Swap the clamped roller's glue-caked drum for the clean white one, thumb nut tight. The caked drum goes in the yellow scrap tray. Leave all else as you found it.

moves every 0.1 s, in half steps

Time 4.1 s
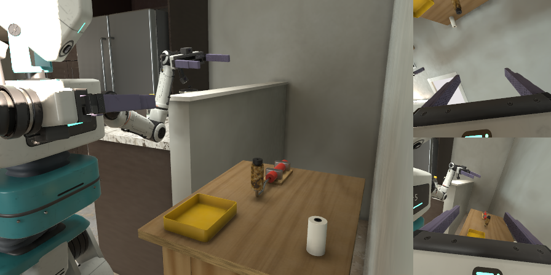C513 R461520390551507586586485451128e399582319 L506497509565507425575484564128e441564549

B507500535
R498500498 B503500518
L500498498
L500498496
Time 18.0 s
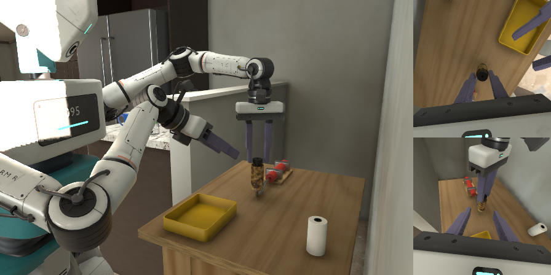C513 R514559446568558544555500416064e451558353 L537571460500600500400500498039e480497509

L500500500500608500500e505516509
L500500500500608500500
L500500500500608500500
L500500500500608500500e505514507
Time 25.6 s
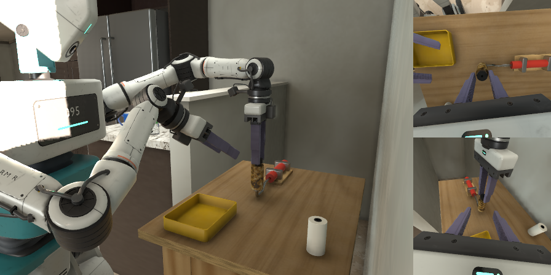C513 R514559446568558544555500416064e451557353 L537571460500600500552500586038e481503511

L500500500500608500500
L500500500500608500500e498494500
L500500500500608500500
L500500500500610500500
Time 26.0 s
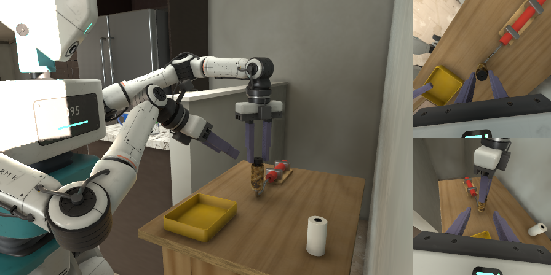C513 R514559446568558544555500416064e451557353 L536571460500600500598500521038e481502511

L500502500500610502500
L500500500500608500500
L500500500500608500500
L500498500500608500500
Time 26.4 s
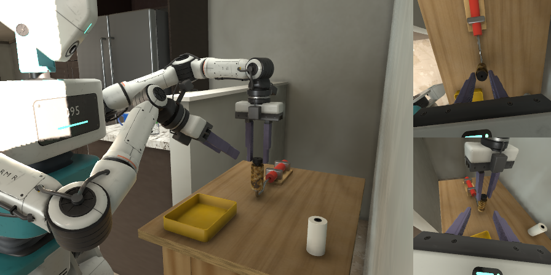C513 R514559446568558544555500416064e451557353 L536571460500600500582500443038e482503512

L500500500500608500500e498490496
L500500500500608500500
L500498500500608500500
L500502500500608500500
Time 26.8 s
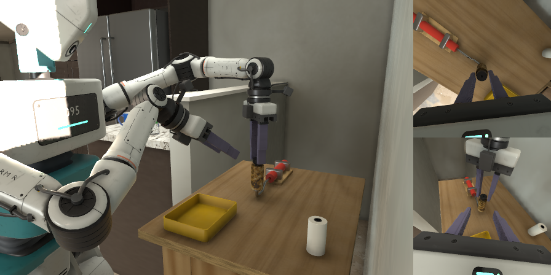C513 R514559446568558544555500416064e451557353 L536571460500600500515500401038e481503511

L500502500500608500500
L500500500500602500462
L500498500500574500500
L500500500502536500500
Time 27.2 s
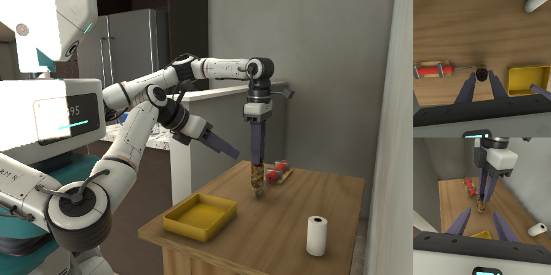C513 R514559446568558544555500416064e451557353 L536571460500600500454500411029e482504512

L500500500502474500500
L500500500500420500500
L500500500500396498500
L500500500500392500500
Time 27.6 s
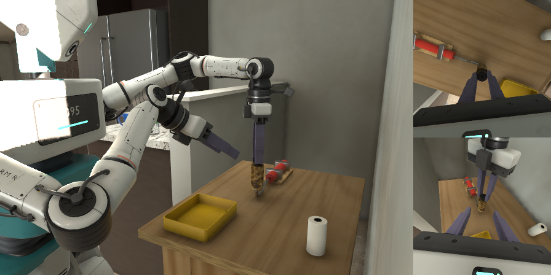C513 R514559446568558544555500416064e451557353 L536571460500600500499500400028e481501511

L500500498500390500500e497488494
L500500498500390500500
L500500498500392500500
L500500498500392500500e497488494
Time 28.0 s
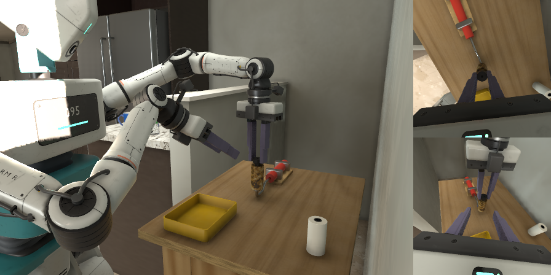C513 R514559446568558544555500416064e451557353 L536571460500600500579500439028e480498510

L500500498500392500500
L500500498500392500500
L500500498500392500500e497488492
L500500498500392500500e498494496
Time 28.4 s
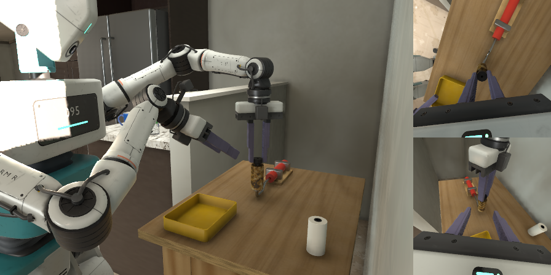C513 R514559446568558544555500416064e451557353 L536571460500600500599500516028e479495508

L500500498500392500500e500498498
L502500498500392500500e500500498
L502500498500392500500e500502498
L502500498500392500500e500500500
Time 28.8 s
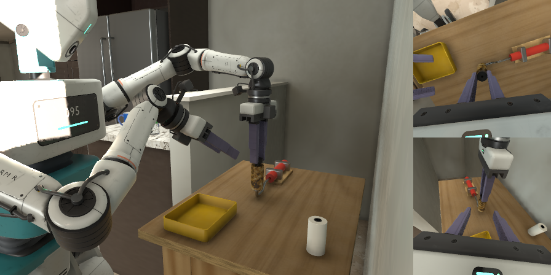C513 R514559446568558544555500416064e451558353 L536571460500600501557500582028e479495508

L502500498500392500500e500500500
L502500498500390498500e500500502
L502500498500390498500e500502502
L502500498498392500500e500500500
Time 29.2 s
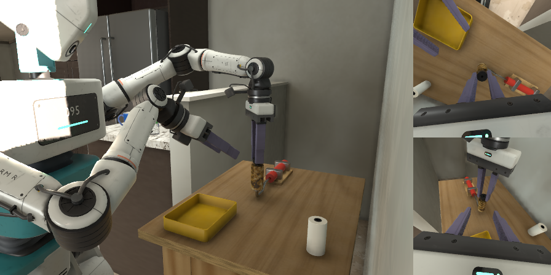C513 R514559446568558544555500416064e451557353 L536571460500600500479500598028e479495508

L502500498500392500500e500502500
L502500498500392498500e500500500
L502500500500392498500e500500502
L502500500500392500500e500500500
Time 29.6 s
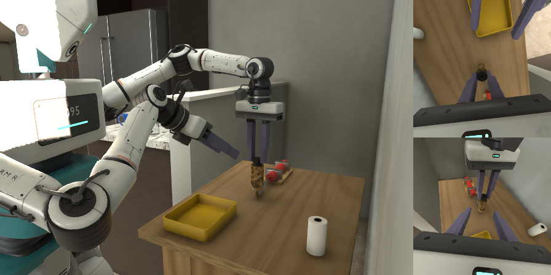C513 R514559446568558544555500416064e451557353 L536571460500600500414500552028e479495508

L502500500500392500500e500500500
L502500500500390500500e500500500
L502500500500390500500e500500500
L502500500500398500510e500500500
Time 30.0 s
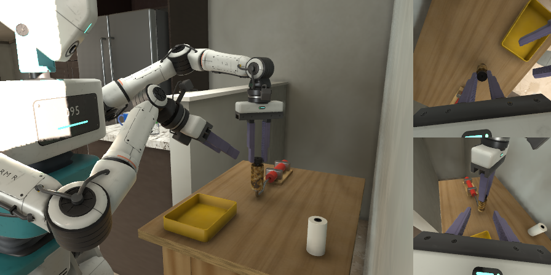C513 R514559446568558544555500416064e451557353 L536571460500600500404500473028e479495508

L500500500500426500500
L500500500500458500500e500500500
L500500500500482500500
hold
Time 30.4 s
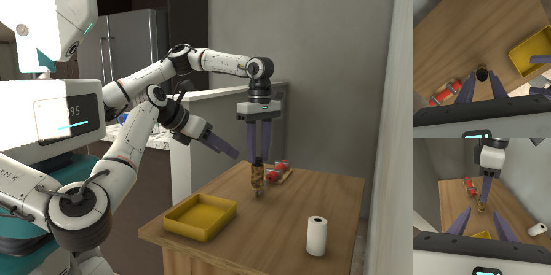C513 R514559446568558544555500416064e451557353 L536571460500600500415500447038e479495508

hold
L500500500
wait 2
L500500500500546500500
L500500500500590500500e505514507
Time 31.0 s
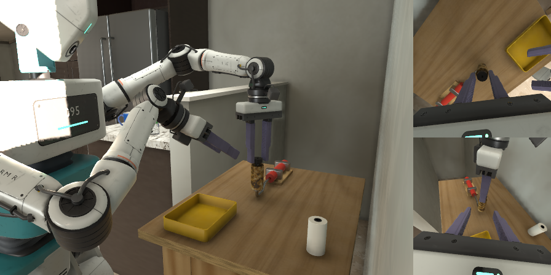C513 R514559446568558544555500416064e451557353 L536571460500600500405500469038e479495508

L500500500500606500500
L500500500500608500500
L500500500500608500500e505516509
L500500500500608500500
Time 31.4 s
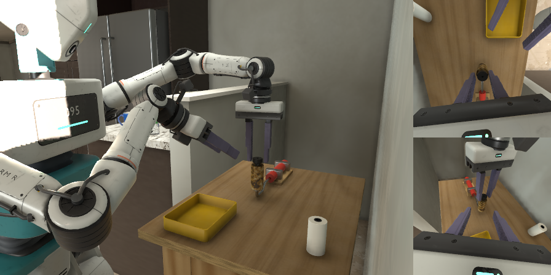C513 R514559446568558544555500416064e451557353 L536571460500600500412500547038e480499510

L500500500500608500500
L500500500500608500500e503514506
L500500500500608500500
L500502502500608500500
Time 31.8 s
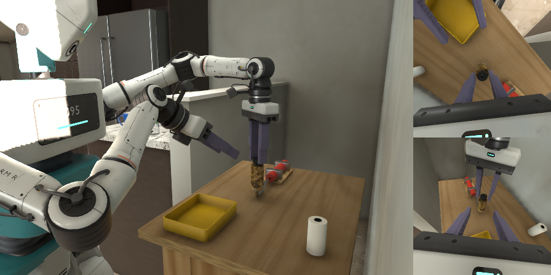C513 R514559446568558544555500416064e451557353 L536571460500600500473500596038e481501511

L500500500500608500500e504514504
L500500500500608500500e500504502
L500500500500608500500
L500498498498608500500
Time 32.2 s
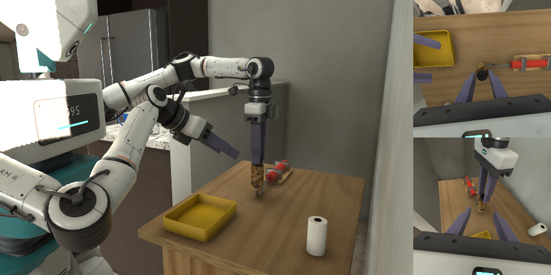C513 R514559446568558544555500416064e451557353 L536571460500600500552500586038e481502511

L500500500500608500500
L500502502500608500500
L500500500500608500500
L500500500500608500500
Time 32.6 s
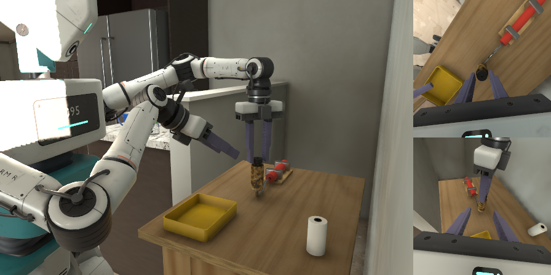C513 R514559446568558544555500416064e451557353 L536571460500600500598500521038e482503512

L500500500500608500500e498492496
L500500500500608502500
L500498500500608500500
L500500500500608500500
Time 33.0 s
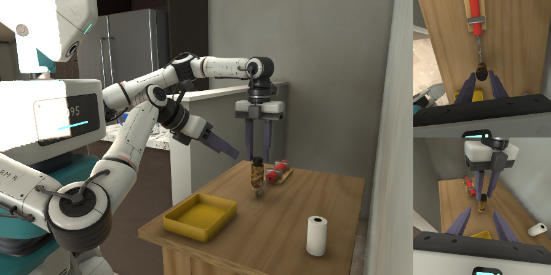C513 R514559446568558544555500416064e451557353 L536571460500600500583500444038e481502511

L500500500500608500500e500496498
L500500500500608500500
L500500500500608500500
L500502500500608500500
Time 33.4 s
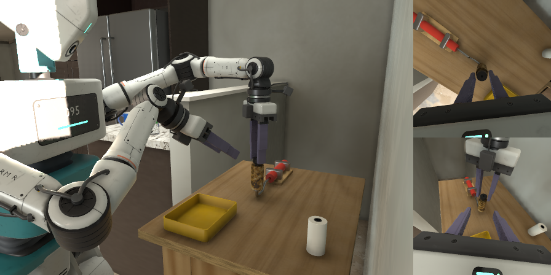C513 R514559446568558544555500416064e451557353 L536571460500600500516500401038e481502511

L500500500500608500500
L500500500500602500462
L500500500500574500500
L500500500500534500500
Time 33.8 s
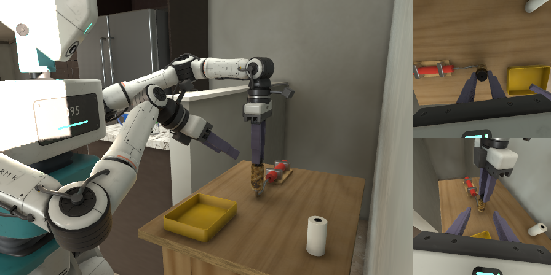C513 R514559446568558544555500416064e451557353 L536571460500600500454500411029e482504512

L500500500502474500500
L500498500502420500500
L500498500500396500500
L500498500500392500500
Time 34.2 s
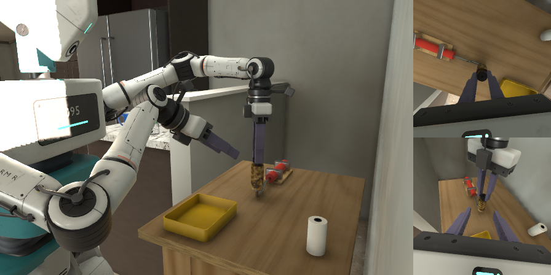C513 R514559446568558544555500416064e451557353 L536571460500600500510500401028e481501511

L500498498502392500500e497488494
L500498498500390500500
L500498498500390500500
L500498498502392500500
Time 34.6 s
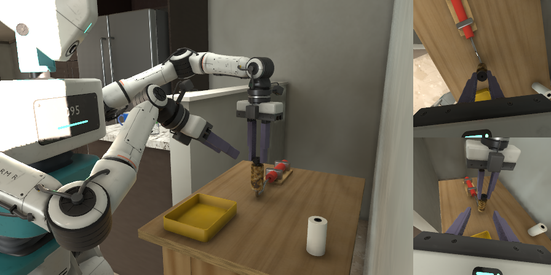C513 R514559446568558544555500416064e451557353 L536571460500600500580500440028e480498510

L500498498500392500500e497488494
L500498498500392500500
L500498498500392500500
L500498498500392500500e497492494
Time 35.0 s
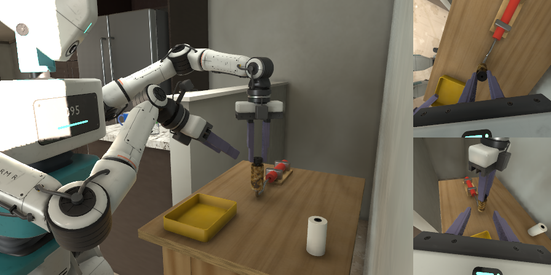C513 R514559446568558544555500416064e451557353 L536571460500600500599500516028e479495508

L502498498500392500500e500502498
L502498498500392500500e502502498
L502498498500392500500e502500498
L502498498500392500500e500500498
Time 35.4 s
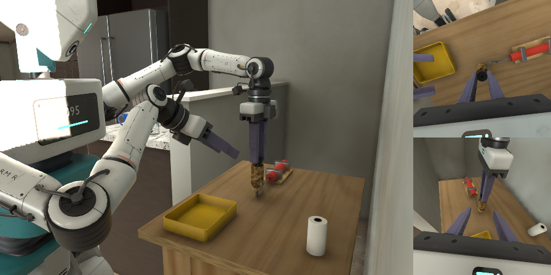C513 R514559446568558544555500416064e451557353 L536571460500600500556500583028e479495508

L502498498500392500500e500500498
L502498498500390500500e500500500
L502498498500390500500e500500500
L502498498500392500500e500502500
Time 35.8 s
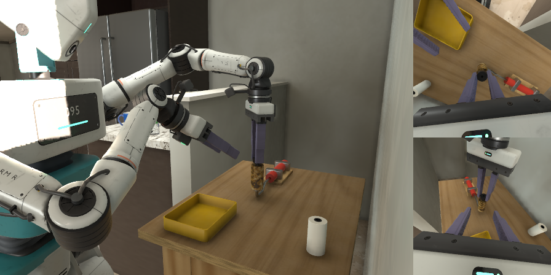C513 R514559446568558544555500416064e451557353 L536571460500600500478500598028e479495508

L502498498500392500500e500502500
L502498498500392500500e500500500
L502498500500392500500e500500500
L502498500500392500500e500500500
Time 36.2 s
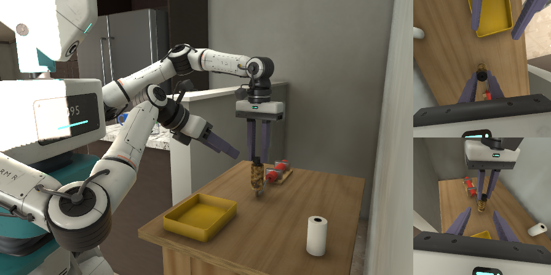C513 R514559446568558544555500416064e451557353 L536571460500600500414500551028e479495508

L502498500500392500500e500500500
L502498500500392500500e500500500
L502498500500390500500e500500500
L502498500500396500510e500500500
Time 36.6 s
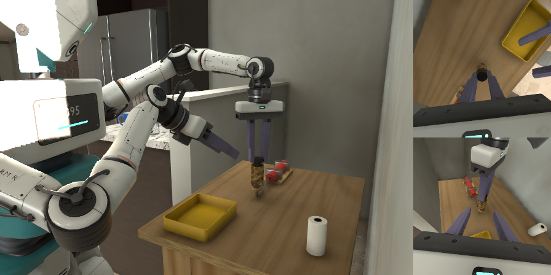C513 R514559446568558544555500416064e451557353 L536571460500600500402500482028e479495508

L500498500500426500500
L500498500500458500500e500500500
L500498500502482500500
hold
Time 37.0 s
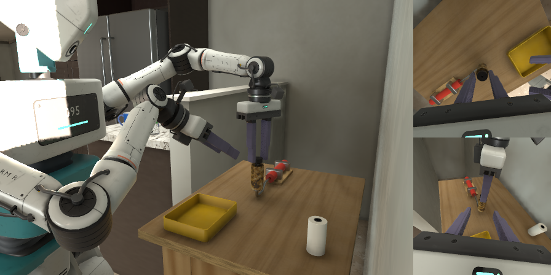C513 R514559446568558544555500416064e451557353 L537571460500600500415500447038e479495508

L500500500500500500500
L500502500
hold
hold
hold
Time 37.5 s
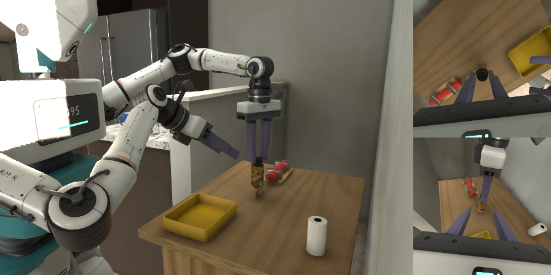C513 R514559446568558544555500416064e451557353 L536571460500600500415500447038e479495508

L500500500500546500500
L500500500500592500500e505514509
L500500500500608500500
L500500502500608500500
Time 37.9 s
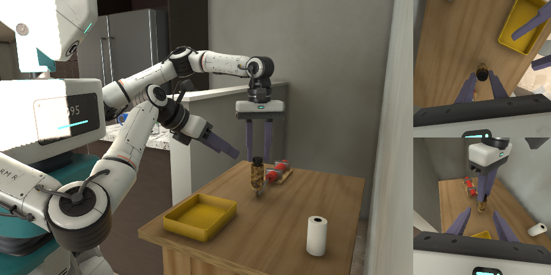C513 R514559446568558544555500416064e451557353 L536571460500600500400500508038e480497509

L500500500500610500500e505518507
L500500500500610500500
L500500500500610500500
L500500500500610500500e503514506
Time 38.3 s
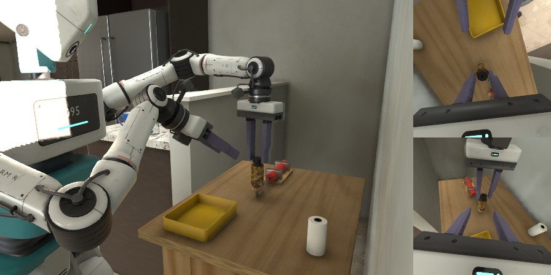C513 R514559446568558544555500416064e451557353 L536571460500600500438500579038e481500510

L500500500500608500500
L500500502500608500500
L500500500500610500500e504512504
L500500498500610500500e502504500
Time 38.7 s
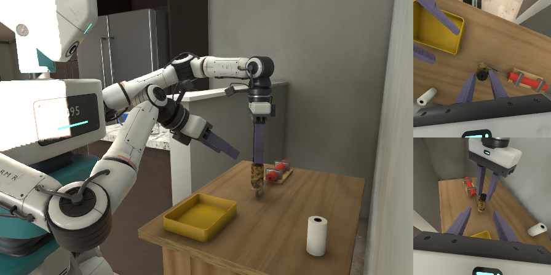C513 R514559446568558544555500416064e451557353 L536571460500600500505500600038e481502511

L500500500500610500500
L500498500500610500500
L500500500500610500500
L500502500500608500500e498496500
